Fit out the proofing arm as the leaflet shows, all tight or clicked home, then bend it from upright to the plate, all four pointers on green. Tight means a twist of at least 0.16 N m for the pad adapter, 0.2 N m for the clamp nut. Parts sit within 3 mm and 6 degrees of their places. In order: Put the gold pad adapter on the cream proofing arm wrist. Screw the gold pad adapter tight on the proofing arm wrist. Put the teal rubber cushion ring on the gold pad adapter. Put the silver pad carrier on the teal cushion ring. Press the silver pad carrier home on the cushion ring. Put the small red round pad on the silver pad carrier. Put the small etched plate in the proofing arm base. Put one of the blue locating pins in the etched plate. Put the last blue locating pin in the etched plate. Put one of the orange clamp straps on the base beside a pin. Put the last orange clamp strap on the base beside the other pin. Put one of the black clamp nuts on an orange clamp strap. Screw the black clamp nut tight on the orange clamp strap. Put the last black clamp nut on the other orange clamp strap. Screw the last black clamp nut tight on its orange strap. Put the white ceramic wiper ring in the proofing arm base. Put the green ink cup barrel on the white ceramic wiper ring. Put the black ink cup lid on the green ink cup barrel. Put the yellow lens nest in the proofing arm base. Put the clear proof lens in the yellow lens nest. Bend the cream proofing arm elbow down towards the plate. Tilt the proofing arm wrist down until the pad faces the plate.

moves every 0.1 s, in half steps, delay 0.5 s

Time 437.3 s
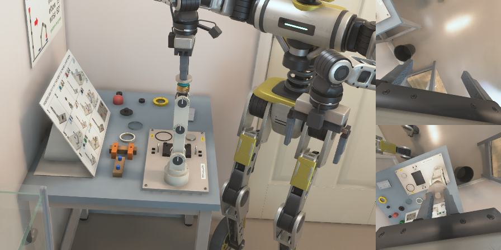C531 R504640551502600499490500401024e480595619 L580649477500600500584500445110e644611504

hold
hold
R500502500
R500508500
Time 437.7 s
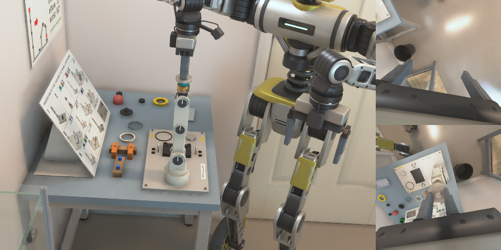C531 R504640551500600500490500401024e480595619 L580649477500600500584500445110e644611504

R500514500
R500520500
R500524500
R500522500
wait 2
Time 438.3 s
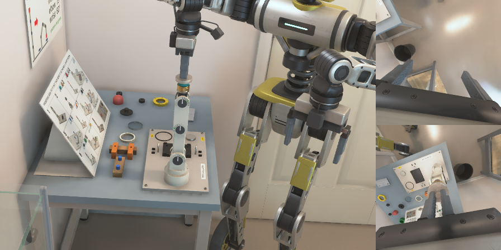C531 R503640551500600499490499401013e480595619 L580649477500600500584500445110e644611504

R500518500
R500520500
hold
hold
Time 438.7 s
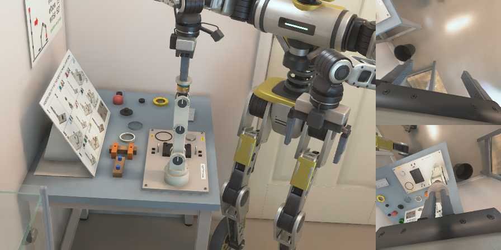C531 R504642551499600499490499401013e480596619 L580649477500600500584500445110e644611504

hold
R498514499
R498508499
R500502500
R500496500
R500494500
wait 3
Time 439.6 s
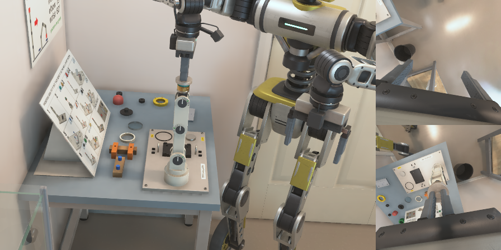C531 R504642551500600499490499401013e480596619 L580649477500600500584500445110e644611504

R500494500500500500515
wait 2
R500502500
R500500500
R500488500
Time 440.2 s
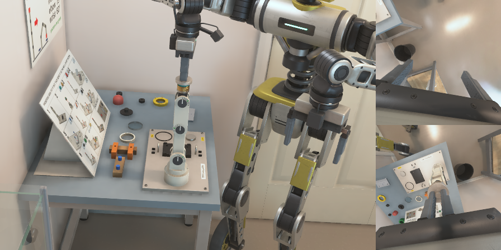C531 R503642551500600500490500401017e480596619 L580649477500600500584500445110e644611504

R496476507500498500503
R483478534504490498500
R468486567506480497503
R458496589507474495500e482510580
R452506599508472493503e485516590
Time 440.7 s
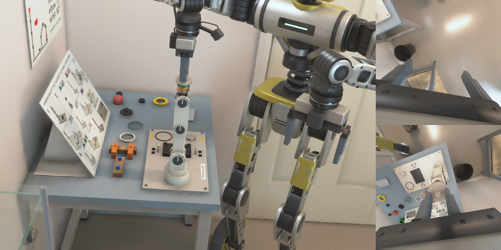C531 R503641551500600500490500401028e480596619 L580649477500600500584500445110e644611504

R451518601508472493500e489526591
R453528598508472493503e495530589
R454538596508474493500
R456546592508474493503
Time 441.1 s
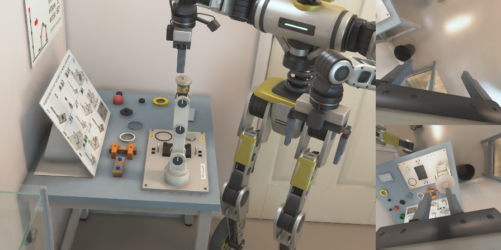C531 R500636558501600502498502400034e479595625 L580649477500600500584500445110e644611504

R456556588507476495500
R458562584507478495500
R459564583506478494500
R460566581506478494505
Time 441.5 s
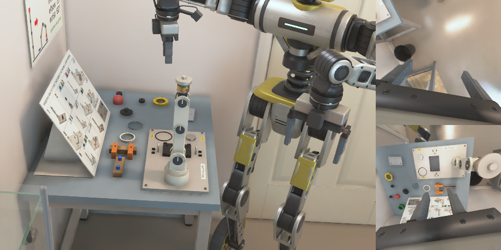C531 R488641582505599509522507403040e477602650 L580649477500600500584500445110e644611504

R460566581506478494500
R460566581504478493500
R460566581505480491500
R460566581507480492505
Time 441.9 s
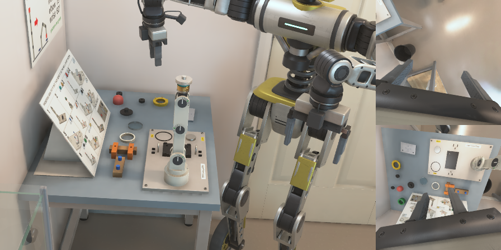C531 R480652599507599514537511408043e479608663 L580649477500600500584500445110e644611504

R460566581506478494500
R460566581504478493500
R460564581502480492500e517506519
R460564581505480491504e513506514
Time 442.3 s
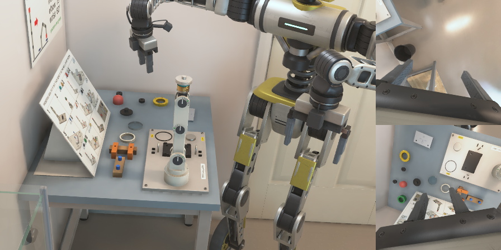C531 R472666617510598519552511415048e485612676 L580649477500600500584500445110e644611504

R461566579505478491500e506502506
R460566581503478490503e501500498
R460566581502480492500
R460566581504480493500
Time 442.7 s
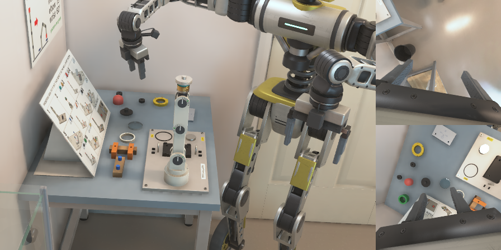C531 R463681635513596525566511425053e490613684 L580649477500600500584500445110e644611504

R461566579503478490500
R460564576503480490504
R464564570502482492500
R470562559501484494500
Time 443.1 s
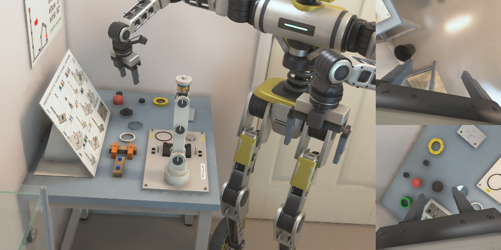C531 R453697656516594530578506438060e491614685 L580649477500600500584500445110e644611504

R482550536502490497500
R493534512
R499518502
R500506500
